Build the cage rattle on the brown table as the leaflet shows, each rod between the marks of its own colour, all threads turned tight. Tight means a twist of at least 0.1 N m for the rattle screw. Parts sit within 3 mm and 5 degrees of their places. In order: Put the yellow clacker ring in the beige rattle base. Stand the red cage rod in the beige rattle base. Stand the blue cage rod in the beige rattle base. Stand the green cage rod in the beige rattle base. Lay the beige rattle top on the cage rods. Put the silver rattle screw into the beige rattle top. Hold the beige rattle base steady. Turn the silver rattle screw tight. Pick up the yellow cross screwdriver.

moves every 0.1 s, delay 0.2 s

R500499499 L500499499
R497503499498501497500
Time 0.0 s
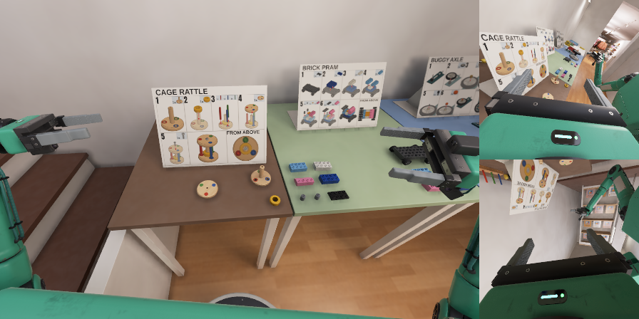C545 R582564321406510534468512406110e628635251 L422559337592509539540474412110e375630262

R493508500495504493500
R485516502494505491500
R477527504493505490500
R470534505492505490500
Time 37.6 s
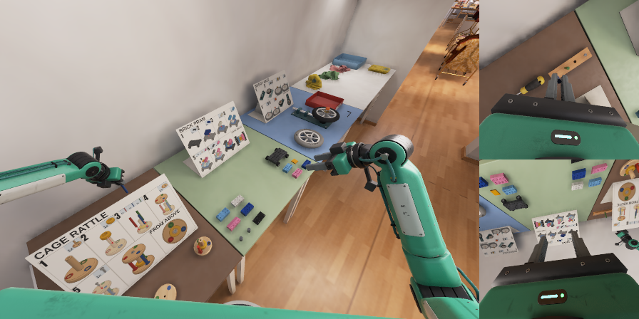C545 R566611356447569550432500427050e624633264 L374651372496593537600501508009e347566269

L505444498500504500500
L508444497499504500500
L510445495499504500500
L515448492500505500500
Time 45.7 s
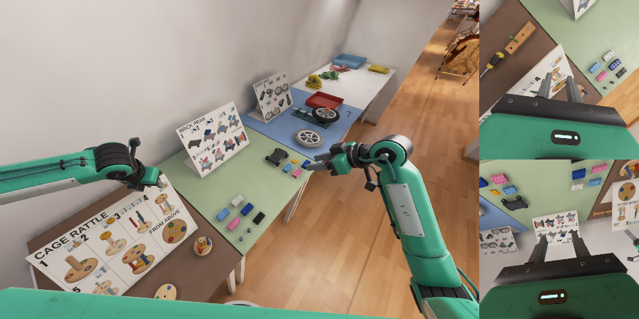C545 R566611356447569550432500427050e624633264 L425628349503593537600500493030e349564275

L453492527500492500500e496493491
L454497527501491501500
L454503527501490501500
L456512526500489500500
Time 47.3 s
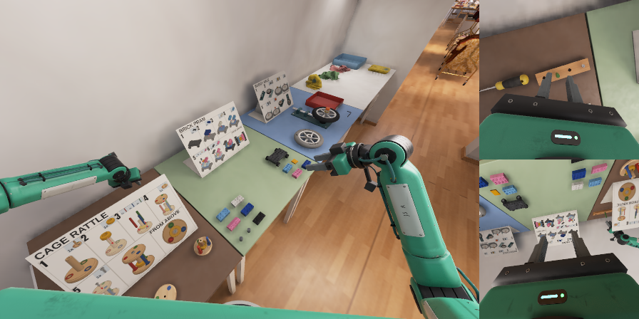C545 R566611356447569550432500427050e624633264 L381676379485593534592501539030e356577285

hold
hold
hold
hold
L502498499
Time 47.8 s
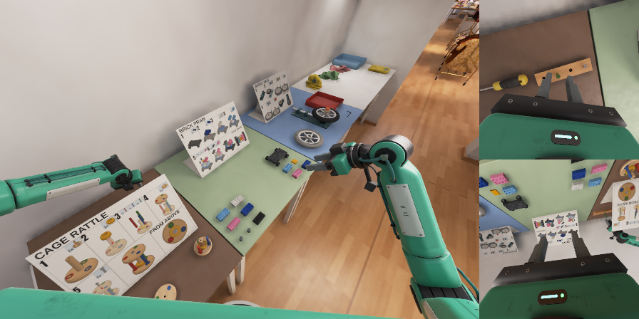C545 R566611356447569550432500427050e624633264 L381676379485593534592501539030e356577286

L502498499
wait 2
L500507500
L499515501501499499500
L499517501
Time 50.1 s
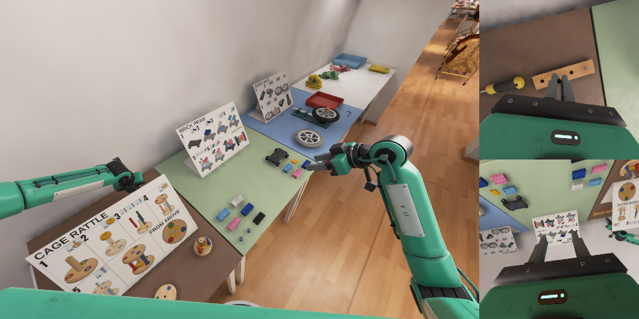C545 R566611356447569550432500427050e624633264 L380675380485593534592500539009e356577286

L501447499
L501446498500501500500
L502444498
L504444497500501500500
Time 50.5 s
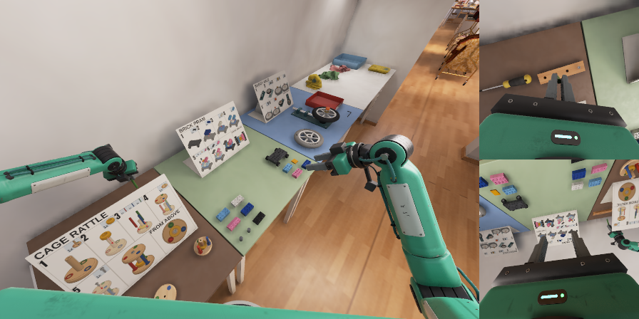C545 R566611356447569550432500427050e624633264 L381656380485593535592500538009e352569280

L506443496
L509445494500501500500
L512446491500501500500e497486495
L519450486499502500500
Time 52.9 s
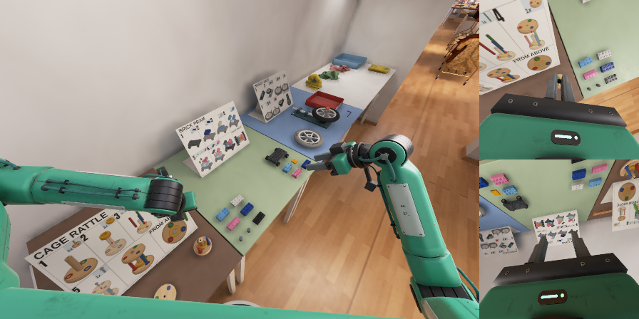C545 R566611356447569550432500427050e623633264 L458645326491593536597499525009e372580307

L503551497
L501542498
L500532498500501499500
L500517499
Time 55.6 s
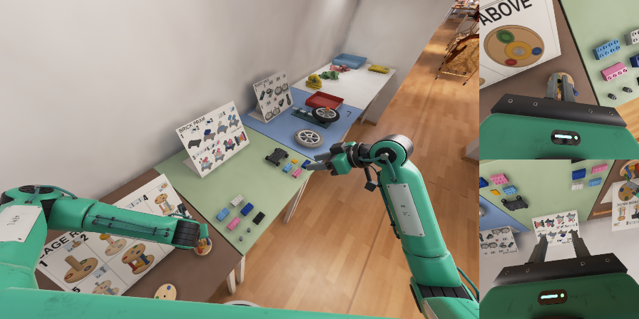C545 R566611356447569550432500427050e623633264 L460684324492593536597499523009e378598305

hold
hold
hold
L500496499e501496503
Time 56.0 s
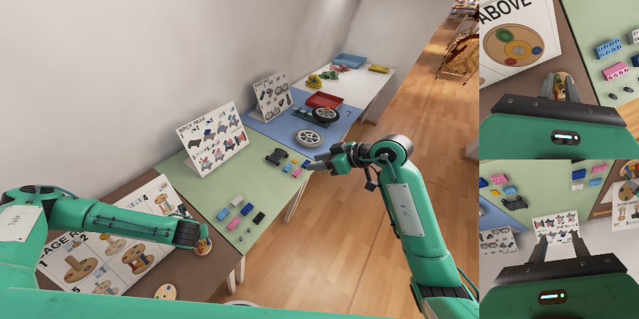C545 R566611356447569550432500427050e623633264 L460684324492593536597500523024e378598304

L500487499e499491504
L500479498
L497480494503497502500
L494488486507495503500
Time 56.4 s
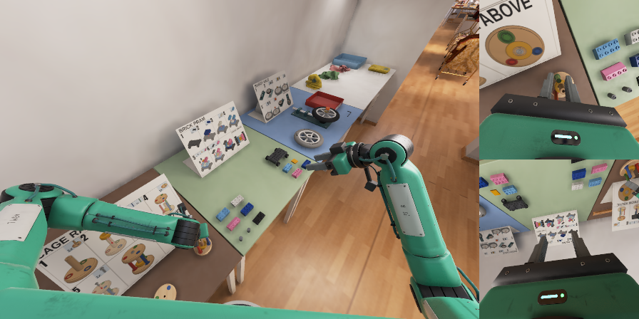C545 R566611356447569550432500427050e623633264 L460681324492593536597499523024e377595305

L490495473508494504500
L486500463508494504500
L484503457508494503500
L483505456508494503540
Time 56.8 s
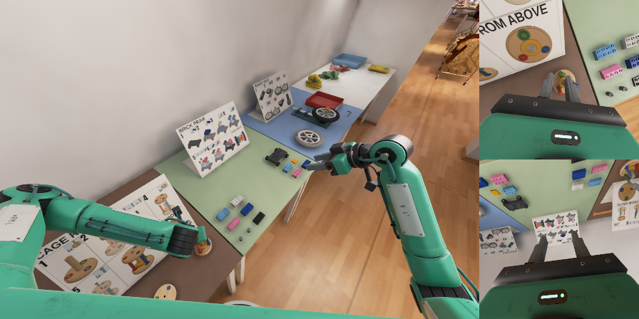C545 R566611356447569550432500427050e623633264 L457676316486589543596501530024e377600302

L483507456507495504540
L484509456507495503540
L483510456507495503540e503522483
L483511457507495503539e501525475
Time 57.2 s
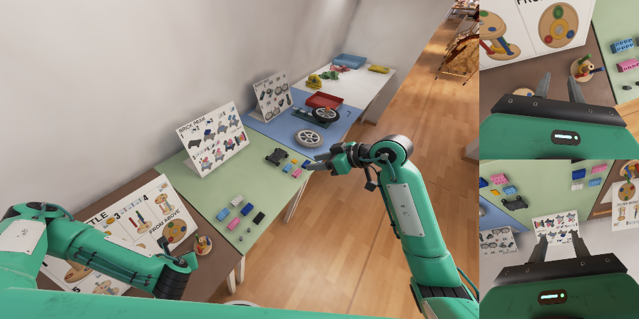C545 R566611356447569550432500427050e623633264 L450679297478583552593501537058e377610294

L483513459507494504500e495529459
L483515462508494504500e492529449
L487514473508494504500e495523456
L491512484507495503500e500517469
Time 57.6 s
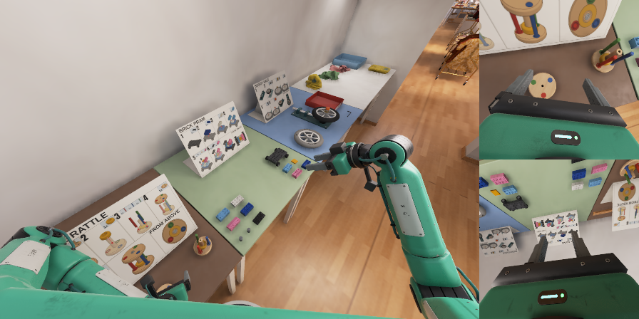C545 R566611356447569550432500427050e623633264 L443685279470576558589501545104e375622278

L496506493505497502500e501509484
L499502498
hold
hold
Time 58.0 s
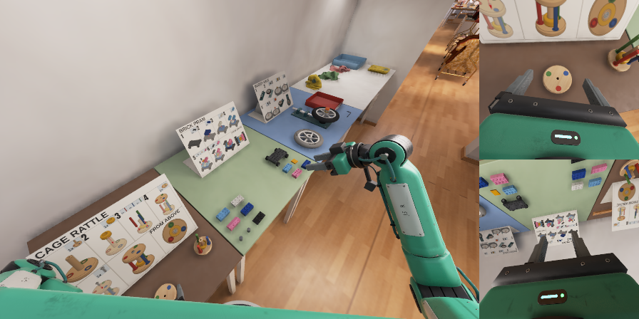C545 R566611356447569550432500427050e623633265 L440689274464569563586499550104e375627269

L497510502e497500494
L495520506499500500500e495500489
L494522507e496500492
L496517506
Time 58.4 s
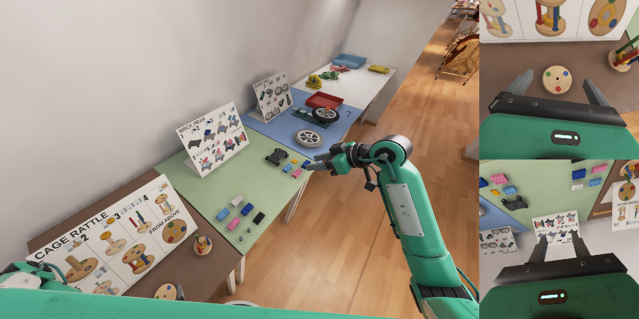C545 R566611356447569550432500427050e623633265 L439692275464569562586500551104e374627267

L498512504
L499506502
L499502500
hold
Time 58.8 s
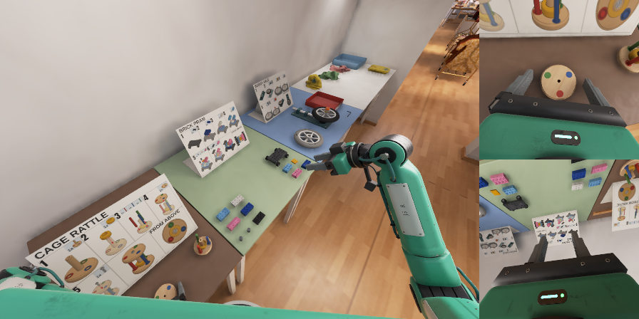C545 R566611356447569550432500427050e623633265 L438699277464570562586500550104e374627266

L500500499500500500460
L500500499500500500460
L500499499500500500460
L500499499500500500460
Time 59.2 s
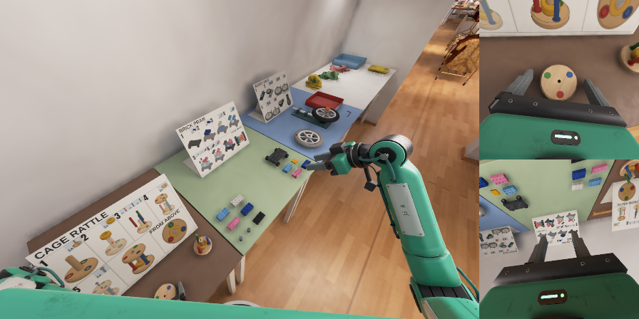C545 R566611356447569550432500427050e623633265 L438699277464570562586500550083e374627267

L500499499500500500490
L500500499500500500490
L500500499501500500490
hold
L500499499500500500500
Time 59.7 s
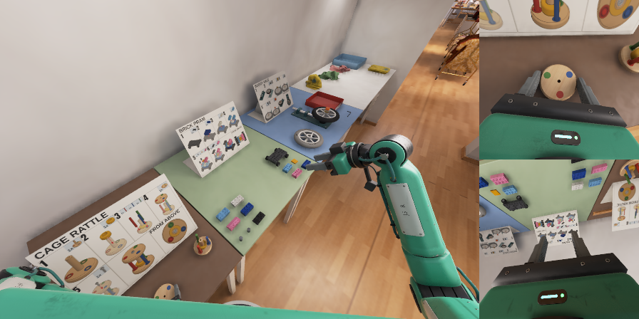C545 R566611356447569550432500427050e623633265 L438699277464570562586500550075e374627266

hold
hold
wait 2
L500492500
L501485500500501500500
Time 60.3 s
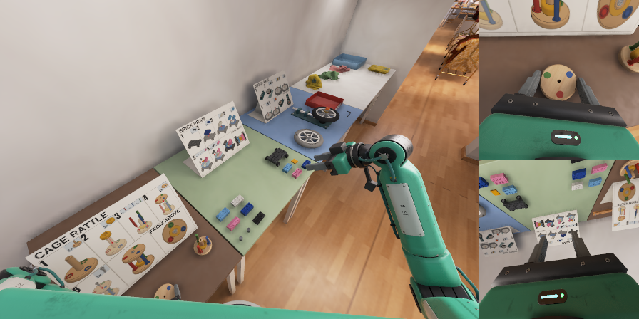C545 R566611356447569550432500427050e623633265 L438699277464570562586500550075e374627266

L503480504500508500500
L507477510500515500500
L513476519500518500500
L519476527501519500500
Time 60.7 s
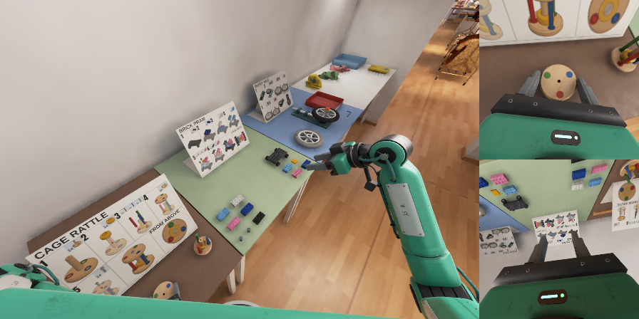C545 R566611356447569550432500427050e623633265 L439691280471570565592500540075e371622269

L523477534501519500500e496480525
L526479539500519499500e498478528
L528481541500519500500e499478528
L528482542500519500500e500479526
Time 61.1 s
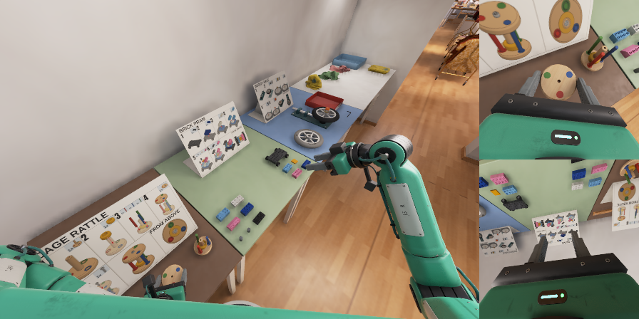C545 R566611356447569550432500427050e623633264 L450681296493570571600500509075e369614278

L527485540500518500500e500479524
L525489537500518499500e500478522
L522493532500519499500
L518497526500519500500
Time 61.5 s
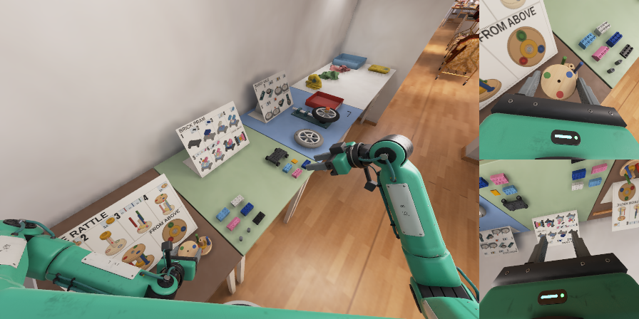C545 R566611356447569550432500427050e623633264 L462675313513570571598500482075e369605289

L513501517500517500500
L507504508500514500500
L502503503500509500500
hold
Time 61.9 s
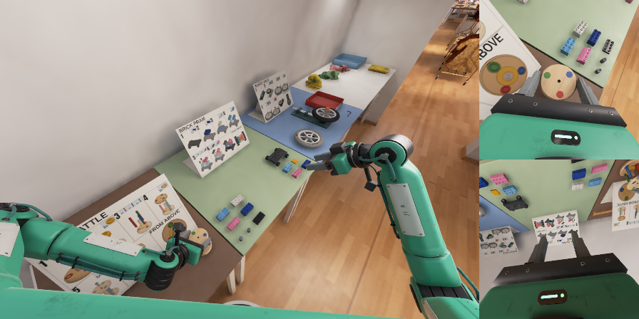C545 R566611356447569550432500427050e623633264 L466676320528570566591501460075e368598293

L500499499
hold
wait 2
L500503499
L501506499
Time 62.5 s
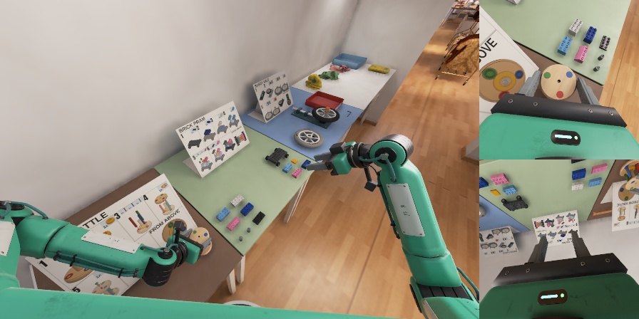C545 R566611356447569550432500427050e623633264 L466676320529570565591501458075e367597293

L501508499501500499500
L500509499
L500508499
L500507499
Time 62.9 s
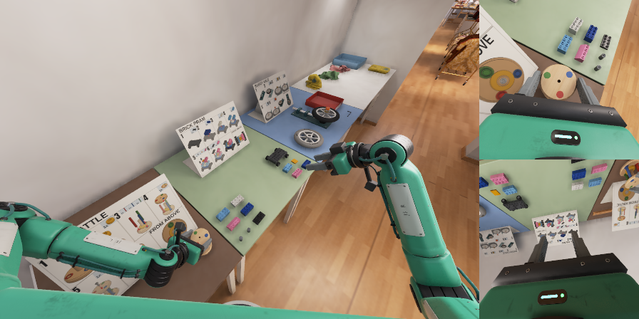C545 R566611356447569550432500427050e623633264 L467680320530569566591500458075e368599292

L500504499
hold
hold
L500501499499500500521
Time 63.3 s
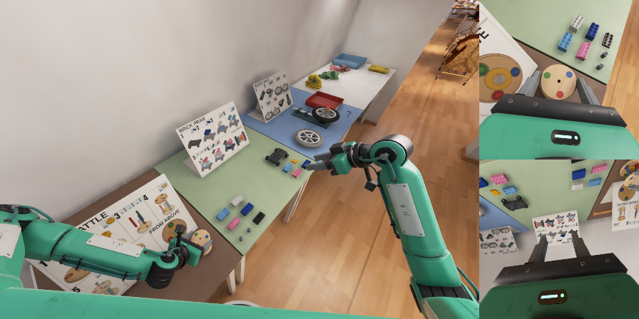C545 R566611356447569550432500427050e623633265 L467682320530569566591500458075e368600292

hold
hold
hold
R500499498502497498500 L500493499
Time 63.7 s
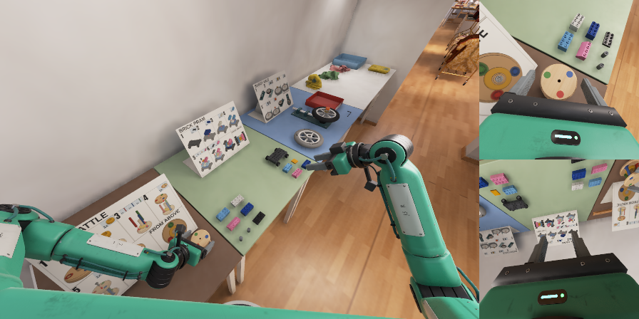C545 R566611356447569550432500427050e623633264 L467682320530570565591500458096e368600292

R499500498506492496500 L500482499
R498500498508489494500 L497476497498496500500
R496501497509487493500 L491477495495490499500
R495501496510486492500 L485475497492486497500e491484497
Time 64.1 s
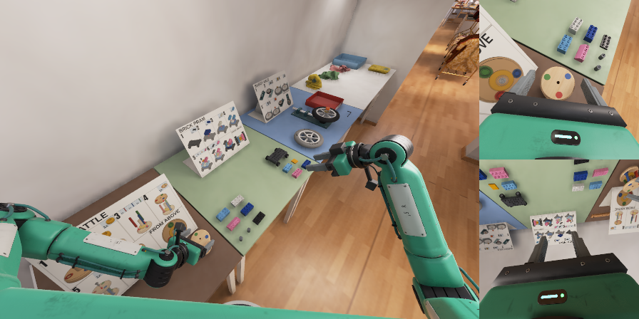C545 R566611356446568549440509421050e625632264 L466676320529570565592500460096e367597292

R493503494510486492500 L481469503491484496500e488476497
R491503493510486492500 L477463510491484497500
R490504493511486492500 L475460516491485497500
R489505492511486493500 L474460520492486497500
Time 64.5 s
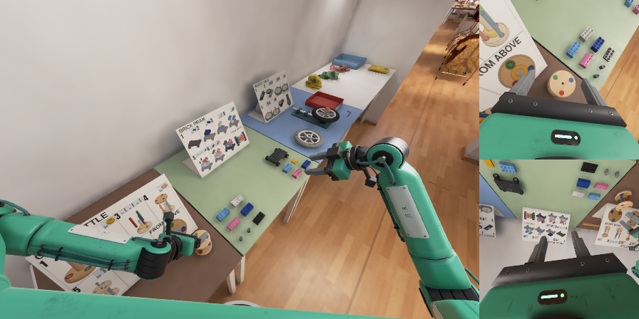C545 R563613354444568547460528413050e627631262 L458663321518577561598491483096e361588290

R487506491510486493500e500502497 L474461522493487498500
R486506491510486493500e499503498 L474462524493488498460
R484507491511486493500e499502498 L474463526493489498460
R484508490511486492500e500501497 L473464528493489498460
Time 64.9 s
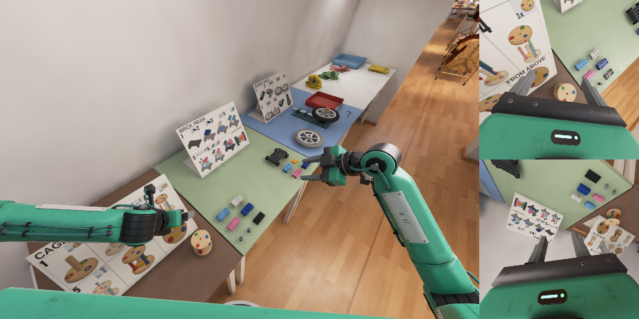C545 R556616351442567546486547413050e628631260 L445644333508584553599486506096e354574284

R483508488511486493500e499502497 L473466529493489498500
R481508488510486493500e499502497 L472467530494489498500
R480510488510486493500e498502498 L472470531494489498500
R479510488511486493540e498504497 L471472533493488498460
